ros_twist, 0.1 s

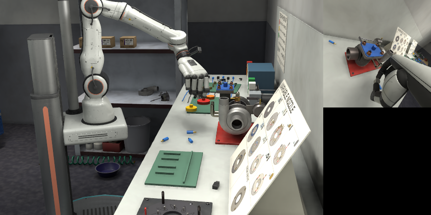R 508 -170 950, 2 -5 -100, 30 -95 5, 4, tips 24 48 154, 25 83 157, 9 64 89, -14 60 80, -31 59 72. Base. Camera 27 -1835 1450, 17 94 -30, 98 -19 -3

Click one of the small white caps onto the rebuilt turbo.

twist: {linear: {x: 0.069, y: -0.240, z: 0.043}, angular: {x: 0.00, y: -0.01, z: 0.24}}
gripper: {position: 0.000}
thumb: {thumb_x: 0.000, thumb_y: 0.000, thumb_z: 0.000}
index: {index_x: 0.000, index_y: 0.000, index_z: 0.000}
middle: {middle_x: 0.000, middle_y: 0.000, middle_z: 0.000}
ring: {ring_x: 0.000, ring_y: 0.000, ring_z: 0.000}
little: {little_x: 0.000, little_y: 0.000, little_z: 0.000}
cmd_vel: {linear: {x: 0.000, y: 0.000}, angular: {z: 0.00}}
